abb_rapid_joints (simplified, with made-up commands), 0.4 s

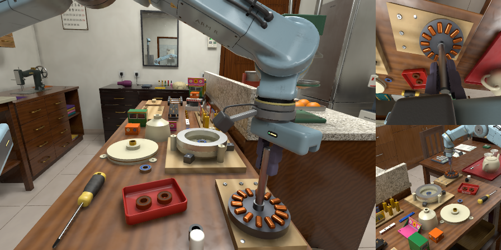R joints 32 63 -6 55 -15 74 -52, 625 -382 135, -1 1 -100, -11 -99 -1, 14. Torso joints 582. Base. Camera 324 -576 312, 53 79 -31, 84 -55 2
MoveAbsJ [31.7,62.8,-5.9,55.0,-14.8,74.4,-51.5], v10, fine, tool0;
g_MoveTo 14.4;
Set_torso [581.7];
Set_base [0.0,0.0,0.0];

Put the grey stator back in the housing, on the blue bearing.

MoveAbsJ [29.8,58.7,-6.7,55.6,-16.0,78.4,-50.3], v150, fine, tool0;
g_MoveTo 0.0;
Set_base [-0.1,-0.1,0.0];
